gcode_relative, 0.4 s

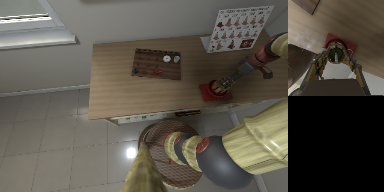R 471 -225 186, 1 0 -100, 71 -71 0, 67. Base. Camera 30 202 779, 35 8 -93, 23 -97 0

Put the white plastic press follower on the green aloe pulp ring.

G91 G1 X2.3 Y2.8 Z17.9 A0.0 B0.0 C0.0 S70.4
